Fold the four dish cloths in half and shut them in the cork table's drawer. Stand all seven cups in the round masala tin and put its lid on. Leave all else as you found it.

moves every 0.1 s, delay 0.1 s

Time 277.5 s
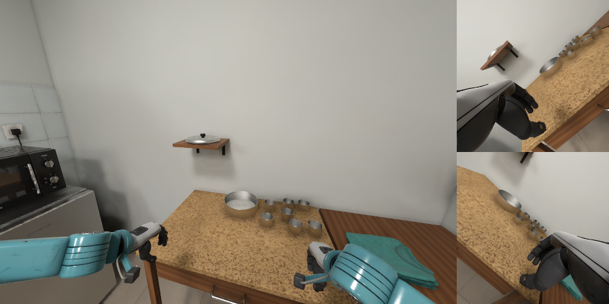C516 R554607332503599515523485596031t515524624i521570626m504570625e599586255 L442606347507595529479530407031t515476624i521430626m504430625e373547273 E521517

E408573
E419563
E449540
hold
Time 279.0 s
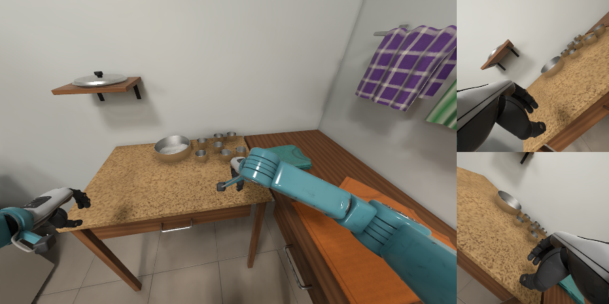C535 R506600347497599515481485597031t515524624i521570626m504570625e579579295 L398598314494595530519530407031t515476624i521430626m504430625e365539218 E497535

L500500501 B547521511
B553524513
B557526514
B559527514
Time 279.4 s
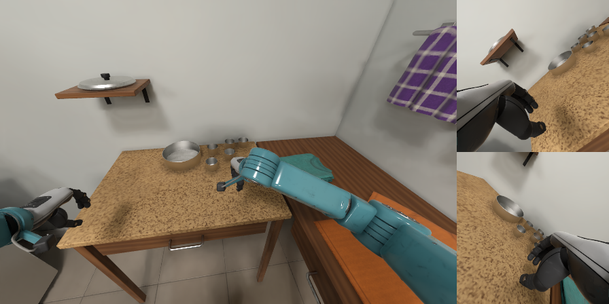C535 R506600347497599515481485597031t515524624i521570626m504570625e579579295 L398598314494595530519530407031t515476624i521430626m504430625e365539218 E497535

B560527514
B560527514
B558526514
B555525513
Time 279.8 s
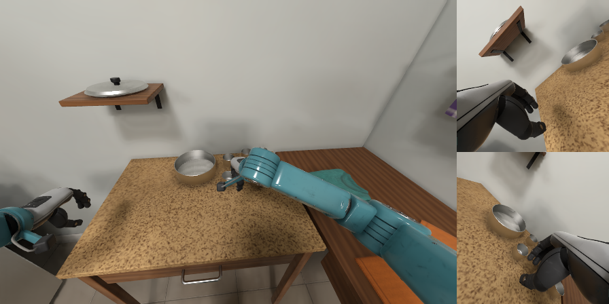C535 R506600346497599515481485597031t515524624i521570626m504570625e579579294 L398598314494595530519530406031t515476624i521430626m504430625e365539218 E497535

B550523512
B544520511
B537516509
B529513507
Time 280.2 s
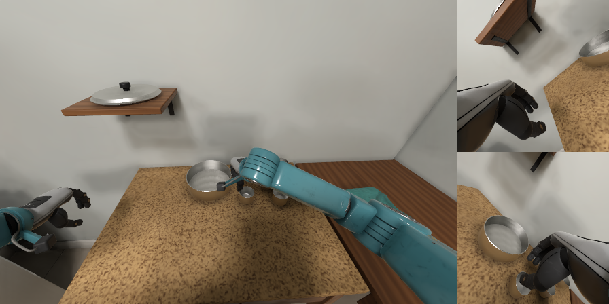C535 R506600346497599515481485597031t515524624i521570626m504570625e579579294 L398598314494595529519530406031t515476624i521430626m504430625e366539218 E497535

B519509505
B510504502
hold
hold
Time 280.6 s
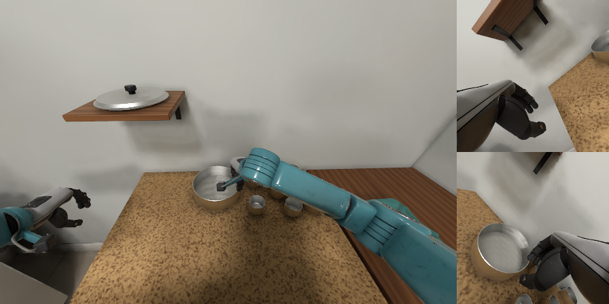C535 R506600346497599515481485597031t515524624i521570626m504570625e579579294 L398598314494595529519530406031t515476624i521430626m504430625e366539218 E497535

hold
hold
hold
hold
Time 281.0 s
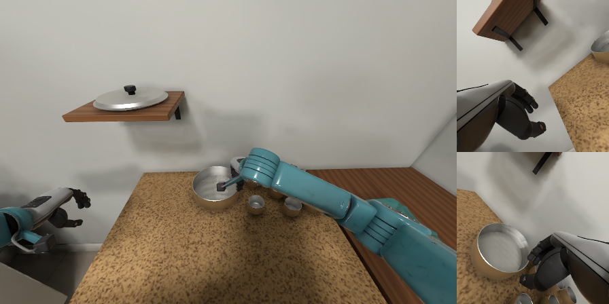C535 R506600346497599515481485597031t515524624i521570626m504570625e579579294 L398598314494595530519530406031t515476624i521430626m504430625e365539218 E497535

R508506497498498500500t500501500i500499500m500499500
R516512494497495499500t500502500i500498500m500498500
R520515493496494499500t500505499i500496499
R519515493496494499500t500502500i500498500m500498500
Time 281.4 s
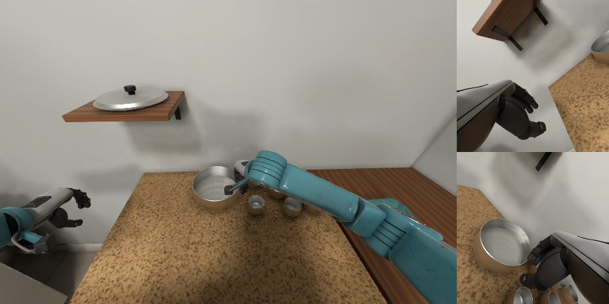C535 R511603345497599512477488597029t515525624i521568626m504569625e583580293 L398598314494595530518530406031t515476624i521430626m504430625e365539218 E497535

R519514493496495499500t500503499i500497499
R520515493496495499500t500505499i500495499m500498499
R519515493496494499500t500499500i500499500m500499500
R519515493496494499500t500504499i500497499m500498499
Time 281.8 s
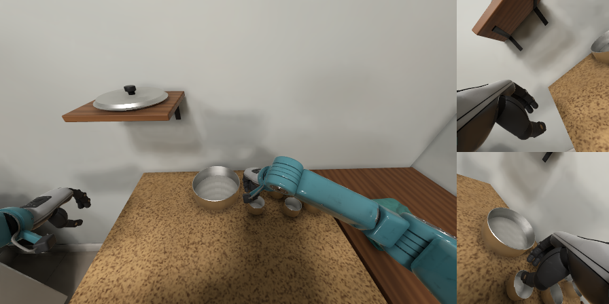C535 R519610342498600506469494595021t515529623i521564625m504567625e592581288 L398598314494595530519530406031t515476624i521430626m504430625e365539218 E497535

R517514494496494498500t500499501i500501501m500499501
R515514495496495498500t500502500i500498500m500499500
R510513496497497499500t501508498i500494498m500497499
R506513498t500501500i500499500m500499500
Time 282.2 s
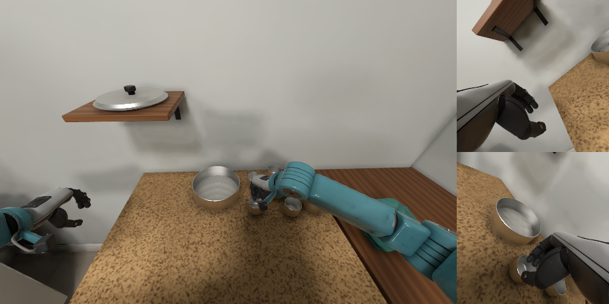C535 R526616339500600500461500592019t515530624i521563625m504566625e599581284 L398598314494595530519530406031t515476624i521430626m504430625e365539218 E497535

R503513499t500498501i500503501m500499500
R502513500
R501512500
R500511499i500499500
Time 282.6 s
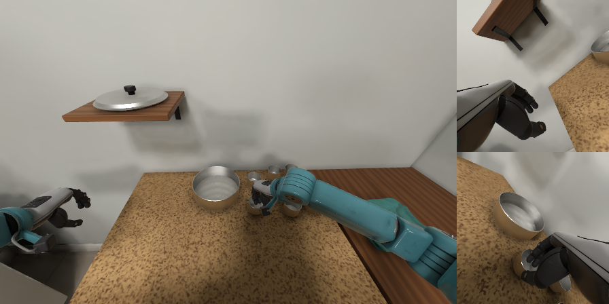C535 R527621339500600500461500592019t515530624i521564626m504564625e600583282 L398598314494595530519530406031t515476624i521430626m504430625e365539218 E497535

R499509500t499500500i500499500m500499500
R500507500t500501500i500498500m500498500
R500506500t500504499i500497499m500499500
R500505500t500501500i500499500m500499500
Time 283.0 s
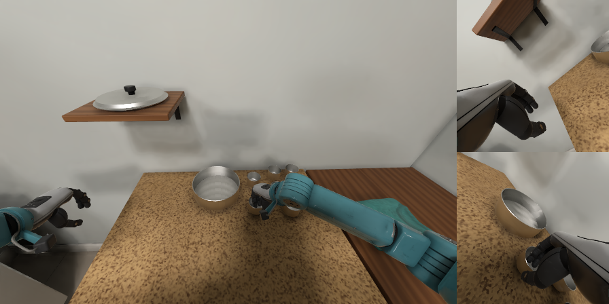C535 R527625339500600500461500592017t515531624i521562625m504563625e600584280 L398598314494595530519530406031t515476624i521430626m504430625e365539218 E497535

hold
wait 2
Rt500502500i500498500m500498500
Rt500504499i500497499m500499500
Rt500502500i500499500m500499500
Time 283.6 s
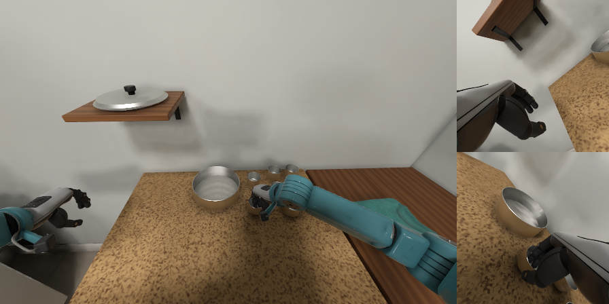C535 R527626339500600500461500592015t515532624i521561626m504562625e600585280 L398598314494595530519530406031t515476624i521430626m504430625e365539218 E497535

Rt500504499i500497499m500499500
Rt501508498i500494498m500497499
Rt500500501i499500500m500499500
Rt500505498i500497499m500498499
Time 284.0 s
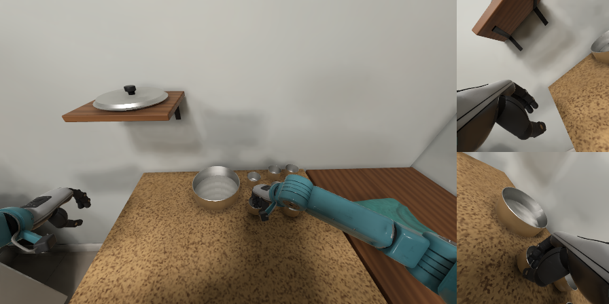C535 R527626339500600500461500592006t516537623i521557624m504560625e600585280 L398598314494595530519530406031t515476624i521430626m504430625e365539218 E497535

Rt501512496i499492498m500496499
Rt502519492i500487495m500493497
Rt503522490i499485494m500492497
Rt503523489i499485493m500492496
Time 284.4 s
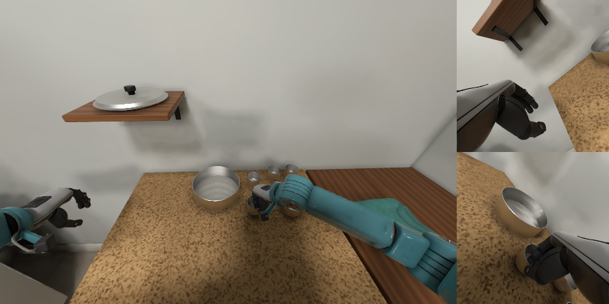C535 R527626339500600500461500592000t516541622i521554624m504558624e600585280 L398598314494595530519530406031t515476624i521430626m504430625e365539218 E497535

Rt503523488i499484492
Rt503524488i499483492m501491496
hold
hold
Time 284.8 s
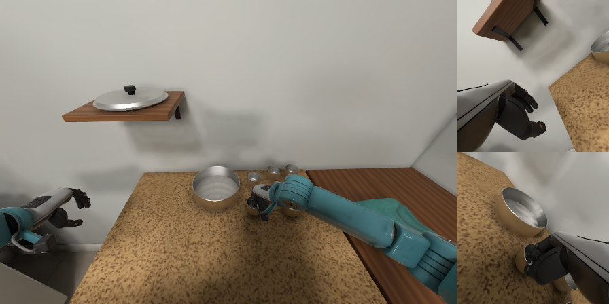C535 R527626339500600500461500592000t516540622i527552623m505558624e600585280 L398598314494595530519530406031t515476624i521430626m504430625e365539218 E497535

R500498500t504528486i493489494
R500495500
R500493500e502494503
R499491500t505526487i495485493m500489495
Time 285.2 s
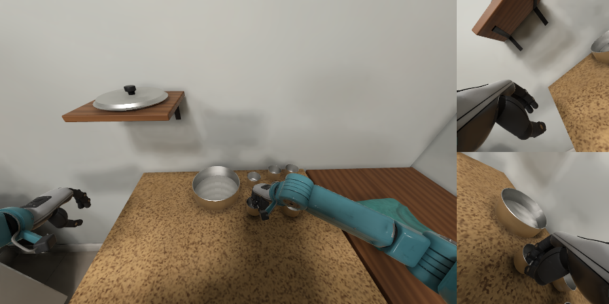C535 R527624339500600500461500592000t515541622i524553624m505558625e600584281 L398598314494595530519530406031t515476624i521430626m504430625e365539218 E497535

R498485501
R497479501
R496475501
R496474502
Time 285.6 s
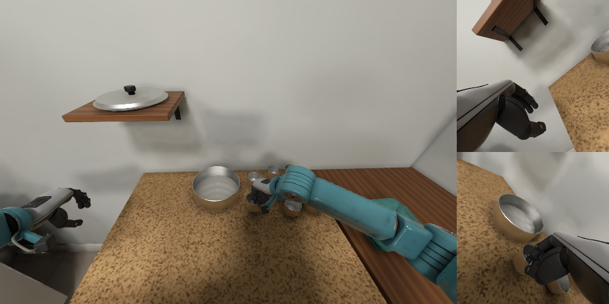C535 R526617339500600500461500592000t515541622i524553624m506558625e600581282 L398598314494595530519530406031t515476624i521430626m504430625e365539218 E497535

R496475502
R496477502t506525487i496484491
R497485501
hold
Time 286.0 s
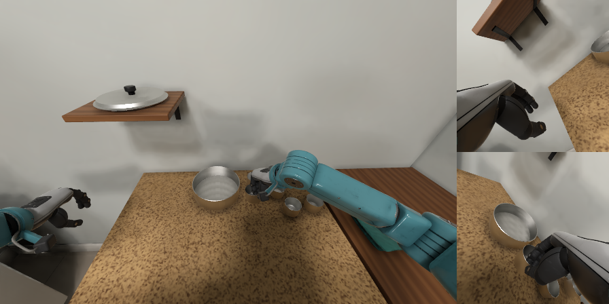C535 R524607340500600500461500592000t514542622i520553624m505557624e598578286 L398598314494595530519530406031t515476624i521430626m504430625e365539218 E497535

Rt508525487i502484492
hold
R498500501
R488500508501499502500
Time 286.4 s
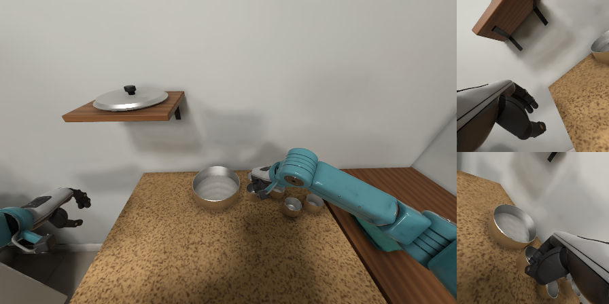C535 R524607340500600500461500592000t515542622i517554623m505556624e598577287 L398598314494595530519530406031t515476624i521430626m504430625e365539218 E497535

R476500515502497503500
R470501519502496503500
R469501520502497503500
R470500520503497503500
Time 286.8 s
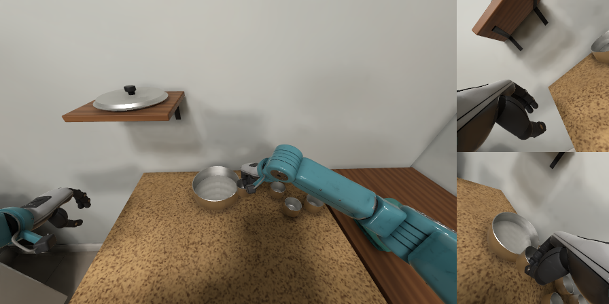C535 R514607346497600501457497590000t515542622i517554624m505556624e591578290 L398598314494595530519530406031t515476624i521430626m504430625e365539218 E497535

R470499519503497503500
R470500519502497503500
R470500520502496503500e476495510
R470500520503496504500t506524488i503483492m499492496
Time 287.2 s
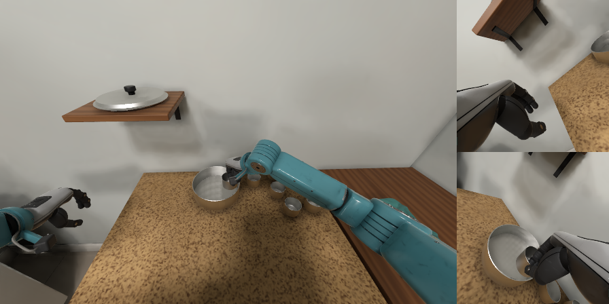C535 R501607354492600504454493588000t515542622i517554624m505556624e579578295 L398598314494595530519530406031t515476624i521430626m504430625e365539218 E497535

R471501519503497504500
R470501519502497503500
R470500519502497503500
R473502517503497504500
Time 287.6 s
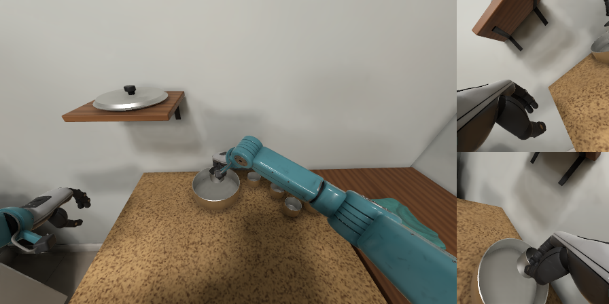C535 R488607362487599506449488585000t516542622i517554624m504555623e567576298 L398598314494595530519530406031t515476624i521430626m504430625e365539218 E497535

R478505515503497503500
R485509511502498502500t503524488i503482491m501494497
R490512507
R495517503
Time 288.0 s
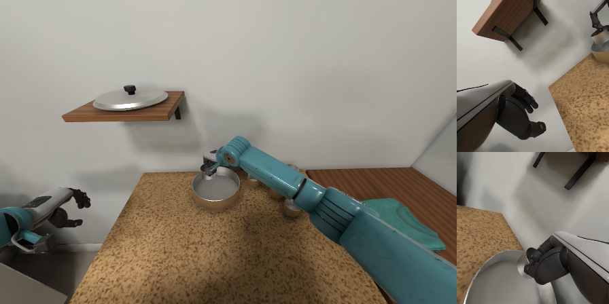C535 R479610368484598508447484583000t518542622i519554624m504554623e557574299 L398598314494595530519530406031t515476624i521430626m504430625e365539218 E497535

R498519501
R500520500
R500519499t500524488i499483492m500493496
R500520499
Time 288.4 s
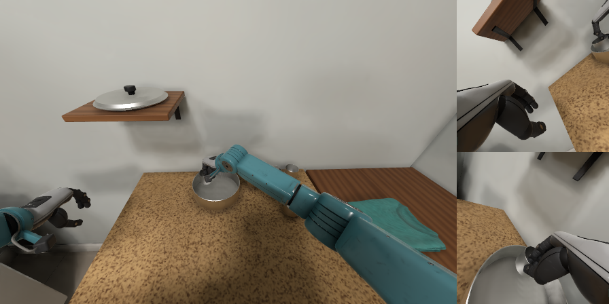C535 R478618369483598509447484583000t518542622i521554624m505555624e555577297 L398598314494595530519530406031t515476624i521430626m504430625e365539218 E497535

R500519500
R501511500i503480491
R501504500
hold
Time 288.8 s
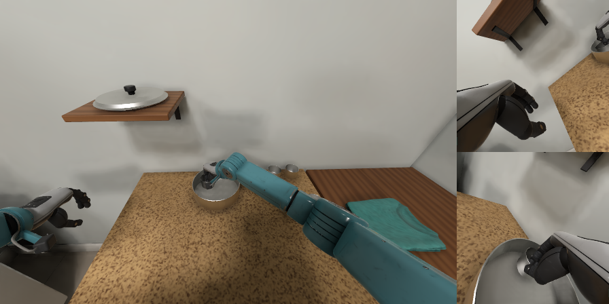C535 R478624368483598509447484583000t517542622i518555624m504555623e554580296 L398598314494595530519530406031t515476624i521430626m504430625e365539218 E497535

hold
R496500500t500523489i500482491
R492501499
R490501499
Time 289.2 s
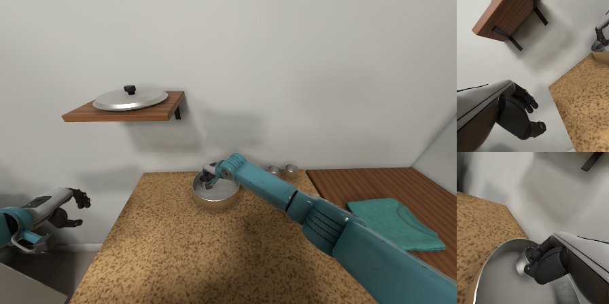C535 R477624368483598509447484583000t517542622i517554624m504555623e553580296 L398598314494595530519530406031t515476624i521430626m504430625e365539218 E497535

R490502499i503480490
R494502500
R498502500
R500502500t500524488i500482491
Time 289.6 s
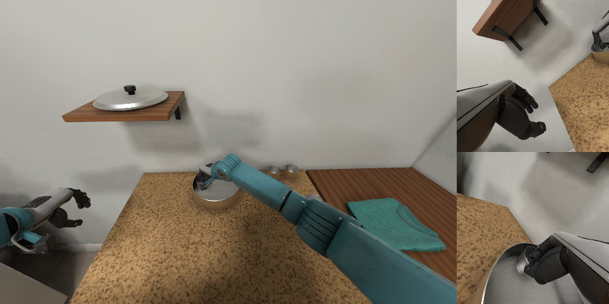C535 R474625368483598509447484583000t517542622i520554624m504555623e550579296 L398598314494595530519530406031t515476624i521430626m504430625e365539218 E497535

R499503500
hold
R500503500
hold
hold
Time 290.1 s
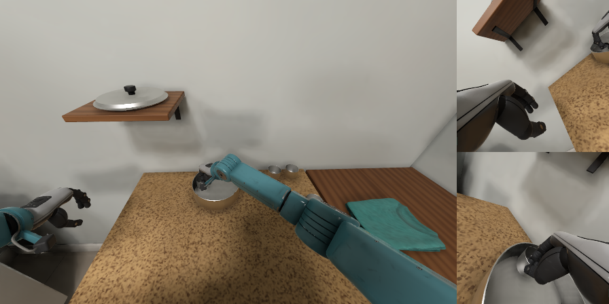C535 R474625368483598509447483583000t516542622i519554624m504555623e549579296 L398598314494595530519530406031t515476624i521430626m504430625e365539218 E497535

R501502500t499520491i501483492m500495498
R501501500t499509497i501493497m500498499
Rt500499500i501500500m500501500
Ri501501500m500501500
Rt500498500i500501500m500502500
